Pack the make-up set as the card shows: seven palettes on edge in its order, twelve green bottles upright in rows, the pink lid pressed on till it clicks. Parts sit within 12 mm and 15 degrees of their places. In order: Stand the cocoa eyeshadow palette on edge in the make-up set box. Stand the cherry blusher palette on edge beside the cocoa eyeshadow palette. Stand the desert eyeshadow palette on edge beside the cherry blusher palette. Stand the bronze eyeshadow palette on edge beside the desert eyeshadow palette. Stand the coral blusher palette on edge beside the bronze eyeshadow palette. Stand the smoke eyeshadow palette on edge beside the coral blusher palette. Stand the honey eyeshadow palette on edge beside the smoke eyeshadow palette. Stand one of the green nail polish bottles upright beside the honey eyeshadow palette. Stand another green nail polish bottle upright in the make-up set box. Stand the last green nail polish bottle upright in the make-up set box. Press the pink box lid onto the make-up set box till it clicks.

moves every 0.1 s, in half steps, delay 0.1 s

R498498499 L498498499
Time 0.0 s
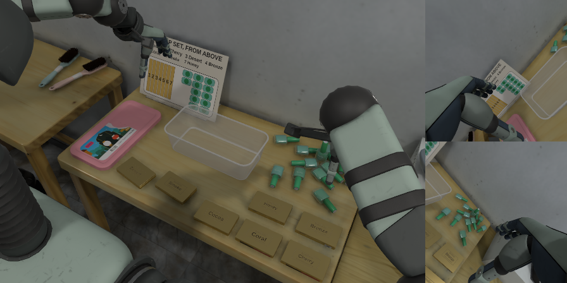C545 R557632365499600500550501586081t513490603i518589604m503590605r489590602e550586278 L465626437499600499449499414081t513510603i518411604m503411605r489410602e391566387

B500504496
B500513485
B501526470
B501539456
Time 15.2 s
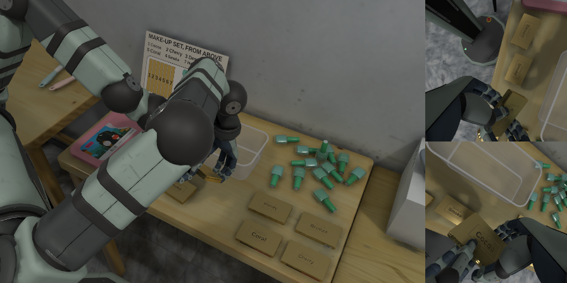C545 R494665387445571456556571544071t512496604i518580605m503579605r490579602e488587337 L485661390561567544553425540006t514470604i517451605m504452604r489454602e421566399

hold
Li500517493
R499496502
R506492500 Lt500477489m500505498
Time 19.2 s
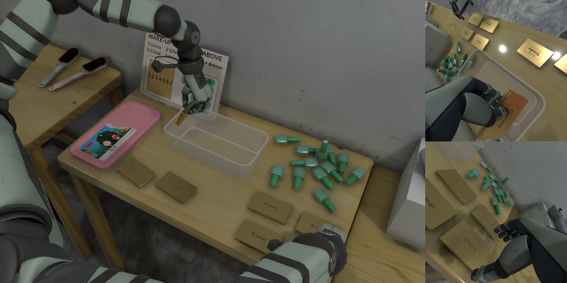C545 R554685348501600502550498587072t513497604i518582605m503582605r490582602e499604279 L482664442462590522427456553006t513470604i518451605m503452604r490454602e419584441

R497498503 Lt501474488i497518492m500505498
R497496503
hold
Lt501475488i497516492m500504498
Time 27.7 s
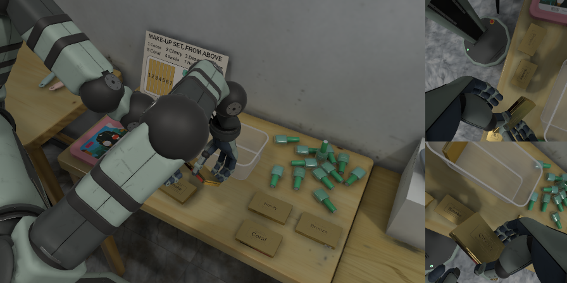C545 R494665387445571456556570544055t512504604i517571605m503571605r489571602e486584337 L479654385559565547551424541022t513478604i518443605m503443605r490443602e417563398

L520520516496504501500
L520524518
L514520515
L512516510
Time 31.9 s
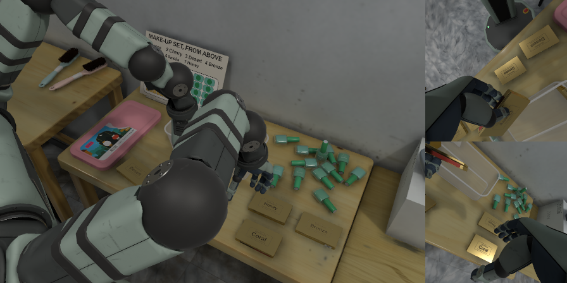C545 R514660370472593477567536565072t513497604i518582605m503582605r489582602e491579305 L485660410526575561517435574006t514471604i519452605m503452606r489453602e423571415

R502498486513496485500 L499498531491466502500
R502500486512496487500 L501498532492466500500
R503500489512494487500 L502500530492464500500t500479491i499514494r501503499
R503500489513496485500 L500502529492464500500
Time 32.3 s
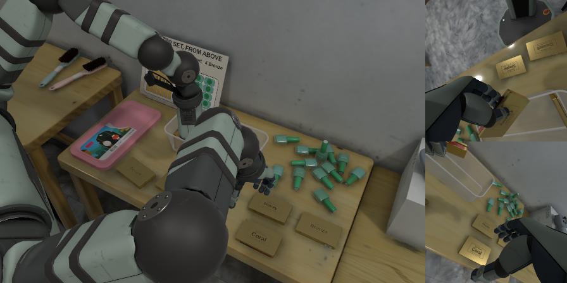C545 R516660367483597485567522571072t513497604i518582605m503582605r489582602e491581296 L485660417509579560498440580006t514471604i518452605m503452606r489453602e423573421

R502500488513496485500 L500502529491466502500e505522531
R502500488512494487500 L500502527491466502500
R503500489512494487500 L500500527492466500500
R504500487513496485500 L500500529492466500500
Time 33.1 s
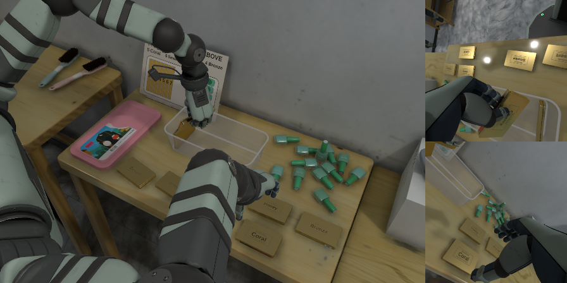C545 R519660363502600502565497576072t513497604i518582605m503582605r489582602e491587280 L486661429479586546456450575006t513471604i518452605m503452606r490453602e423580432

L499502531492466500500
L497502530492466500500
L498500529492466500500
L500500529491466502500
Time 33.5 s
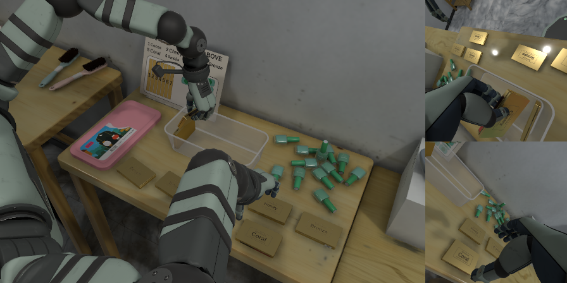C545 R519660363502600502565497576072t513497604i518582605m503582605r489582602e491587280 L485662435468589533438454563006t513471604i518452605m503452606r490453602e423583436

L500502527491468502500
L499502516494480500500
L496500505
hold
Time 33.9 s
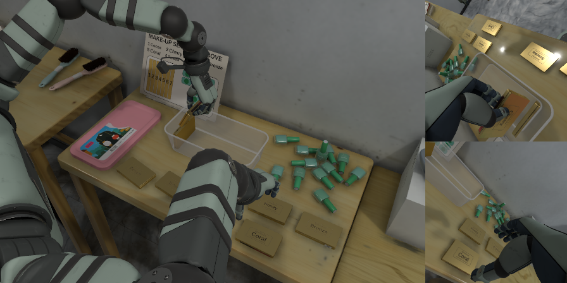C545 R519660364502600502565497576072t513497604i518582605m503582605r489582602e491587280 L486663439462590522427456553006t513471604i518452605m503452606r490453602e422586440

hold
L496522499501502490500
L492550498502504480500
L489564501500504485500
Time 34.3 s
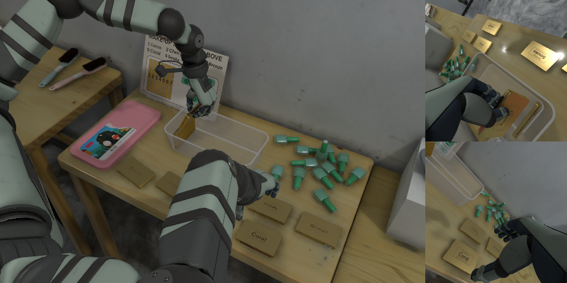C545 R519660363501600502565497576072t513497604i518582605m503582605r489582602e491587280 L485666439467592523426460554006t513471604i518452605m503452605r490453602e421586442

L491568502500502494500e503542526
L493566502
L493558504
L490540505
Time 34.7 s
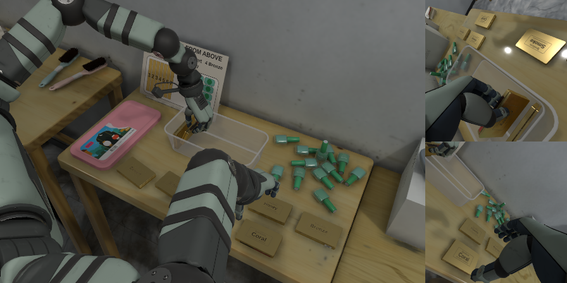C545 R519660364501600502565497576072t513497604i518582605m503582605r489582602e491587280 L484681439471593523425463555006t513471604i518452605m503452605r490453602e419594448

L491524503
L493512502
L496504501
hold
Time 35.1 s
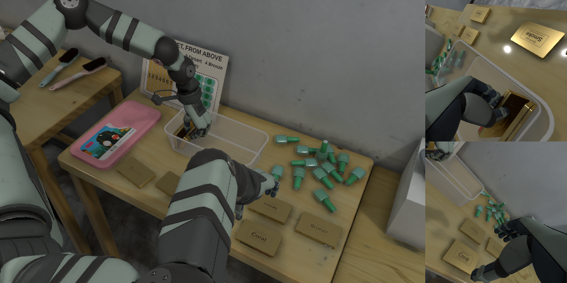C545 R518660364502600502565497576072t513497604i518582605m503582605r489582602e491587280 L483686440471593523425463555006t513471604i518452605m503452605r490453602e419597450

hold
Lt499489496i500507497m500503498r500501500
Lt500501500i500501500m500501500r500501500
Li500499500m500499500r500499500
hold
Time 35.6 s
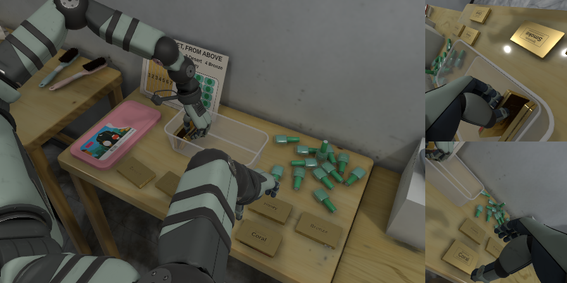C545 R518660364502600502565497576072t513497604i518582605m503582605r489582602e491587280 L483686440471593523425463555009t514473604i518451606m503452606r490453602e419597450

Lt500500499i500499500m500499500r500498500
Li500499500m500498500r500498500
Lt500504500i500495500m500495500r500495500
Lt499506500i500492499m500493499r500493500
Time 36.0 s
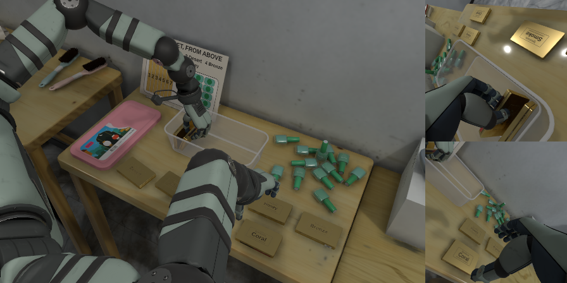C545 R518660363502600502565497576072t513497604i518582605m503582605r489582602e491587280 L483686440471593523425463555012t514474603i518449606m503450606r490451602e419597450

Lt499505501i500494500r500493500
Lt499502501i500497500
L496494499503494505500
L497488497505482512500i500501500
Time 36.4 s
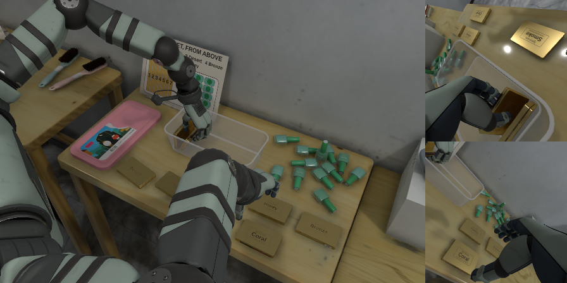C545 R518660364502600502565497576072t513497604i518582605m503582605r489582602e491587280 L483686440471593523425463554023t513479604i518442605m503443605r490443602e419597450

R480504511 L499486496511480520500
R450510533 L502488494515490527500
R429516550e511478568 L503492497518496530500
R420518557 L503494497518498530500
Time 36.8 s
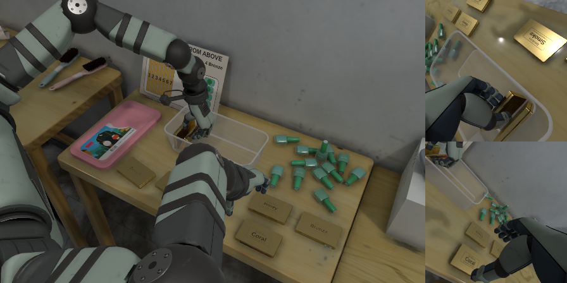C545 R512662368501600502565497576072t513497604i518582605m503582605r489582602e491585284 L483683439453584527427446543022t512478605i518443605m503443605r490443602e426595442

R418520557 L496494499514500523500
R419520555 L486494504
R418518557 L480494511501500502500
R418518559501498498500 L478496512
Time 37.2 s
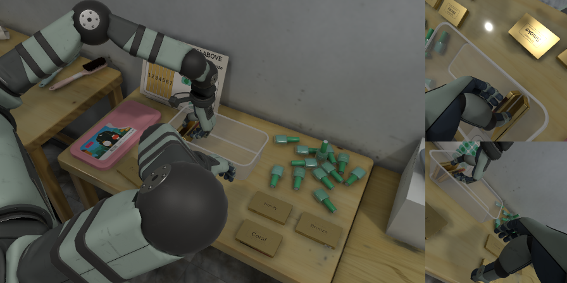C545 R495667380501600502565498576072t513497604i518582605m503582605r489582602e491579304 L481682440443575534435433537022t512478605i518443605m503443605r490443602e435596431

R418520557 L485482508
R419520555e463498608 L498456499
R419518555 L504436493499500498500
R419520555 L502432492496500493500
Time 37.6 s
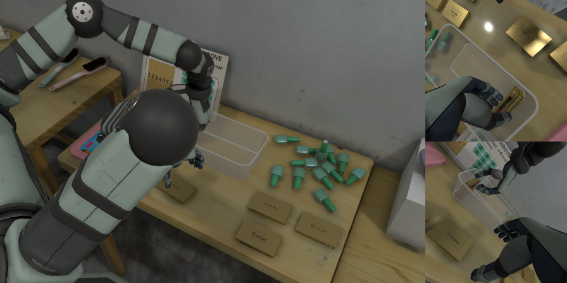C545 R477671392502600501564498577072t513497604i518582605m503582605r489582602e483575328 L480676441443575533435434538022t512478605i518443605m503443605r490443602e433592432

R419520555 L497440495492500485500
R419520555 L492456498486500477500e447480551
R421520555 L490470499483500472500
R423522554e456538570 L489476501482500470500
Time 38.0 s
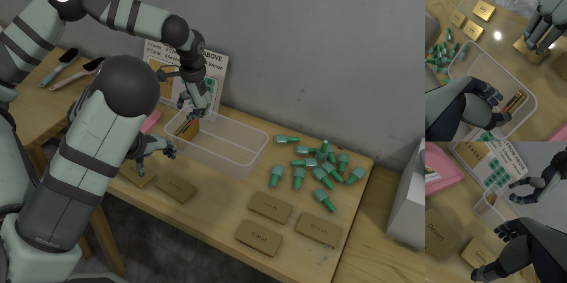C545 R459676405502600501564498576072t513497604i518582605m503582605r489582602e470577349 L480665440453584527427446542022t512478605i518443605m503443605r490443602e424585436

R437530542e486560561 L490478499483500468500
R461544524e508572548 L490478497483500468500
R483540509e515560532 L490480497482500470500
R496520501 L490480497482502470500
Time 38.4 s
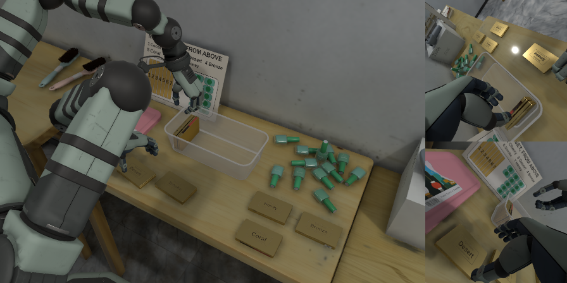C545 R448684413502600501564498576072t513497604i518582605m503582605r489582602e464588362 L478661440475596515417471548022t512478605i518443605m503443605r490443602e408585450

R499504498 L489480497482502470500
L489480497480500469500
L490484497484500476500
L496492499493500489500
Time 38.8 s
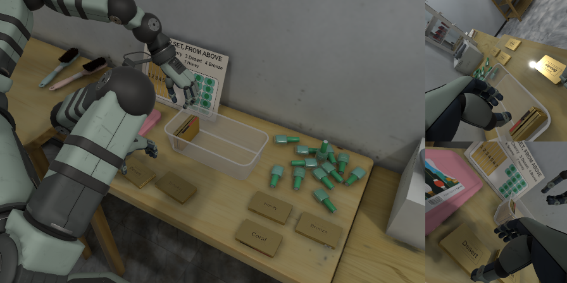C545 R448685413502600501564498576072t513497604i518582605m503582605r489582602e465592364 L477657440498600502414497550022t512478605i518443605m503443605r490443602e392591460

L501498498499500498500
L501500496
hold
hold
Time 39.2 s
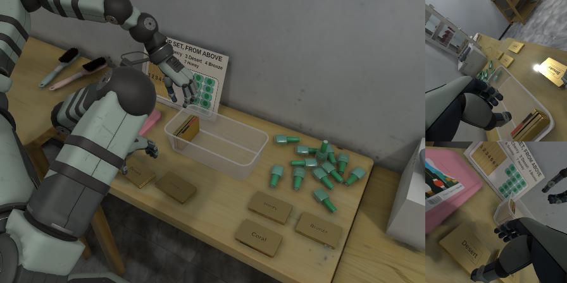C545 R448685413502600501564498576072t513497604i518582605m503582605r489582602e465592364 L477657440500600500414500551022t512478605i518443605m503443605r490443602e389593462

hold
hold
hold
R500518494e513524506
R500538492502502501500e512540514
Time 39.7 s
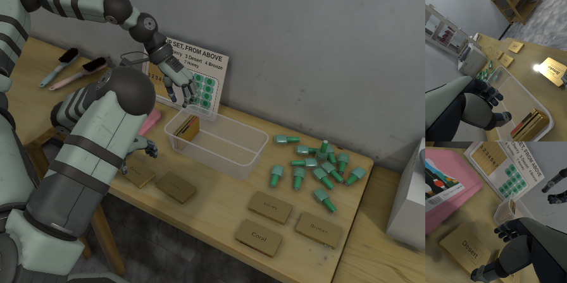C545 R448685413502600501564498577072t513497604i518582605m503582605r489582602e465592364 L477657440500600500414500550022t512478605i518443605m503443605r490443602e389593462

R500544494e510544516
R499538496e507540512
R499532496e510540509
R499528498e508532507
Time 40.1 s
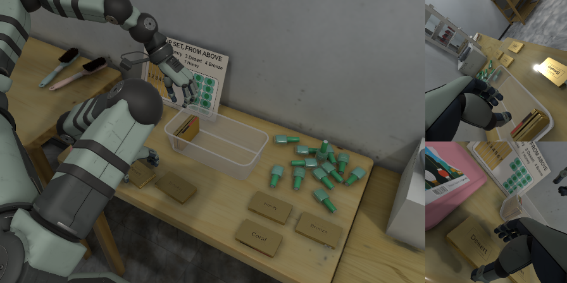C545 R448694412501600502565498576072t513497604i518582605m503582605r489582602e467600367 L477657440500600500414500550022t512478605i518443605m503443605r490443602e389593462

R501516498
hold
R499502496t500501500
hold
Rt500503500i500499500m500498500r500499500
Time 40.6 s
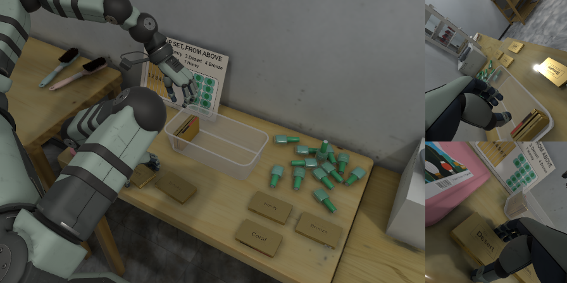C545 R448697412501600502565498576073t513496604i518582605m503582605r489582602e468604368 L477657440500600500414500550022t512478605i518443605m503443605r490443602e389593462

Rt500506500i500495500m500495500r500495500
Rt500507500i500492500m500492500r500492500
Rt500508501i500496500m500495500r500495500
Rt500508501i500496500m500495500r500495500
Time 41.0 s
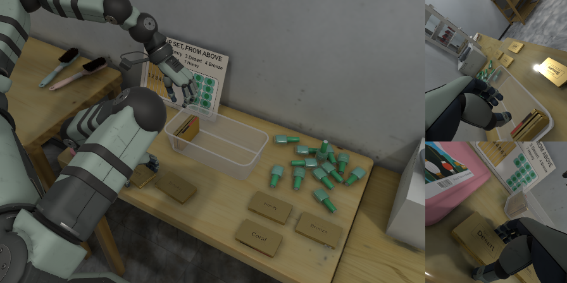C545 R447697412501600502565498576064t513499604i518576605m503576605r489576602e468604368 L477656440500600500414500550022t512478605i518443605m503443605r490443602e389593462

Ri500496500m500496500r500496500
hold
Ri500497500
hold
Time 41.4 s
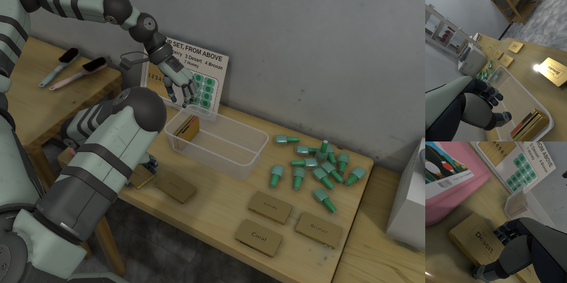C545 R447697412501600502565498576060t513499604i517572605m503572605r489572602e468604368 L477657440500600500414500550022t512478605i518443605m503443605r490443602e389593462

hold
Rt500506500
Rt500506501i500498500m500498500r500497500
Rt501516501i500493500m500496500r500494500
Rt501525499i500488499m500494499
Rt501527499i500488499m500494499
Rt501528498m500494499r500497499
